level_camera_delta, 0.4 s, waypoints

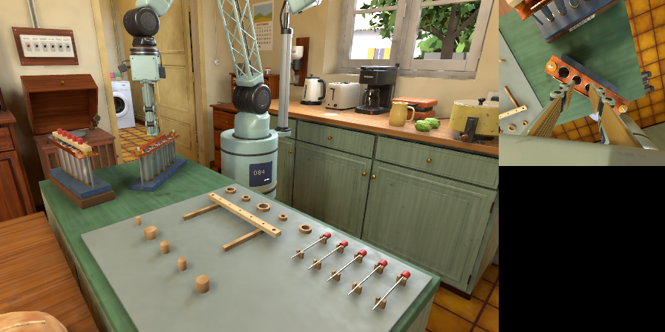R -343 233 1037, 0 100 -1, -21 1 98, 40. Base. Camera 426, 0 34 94, 100 0 0

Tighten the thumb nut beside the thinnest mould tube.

R509502545501440500500 B500500500
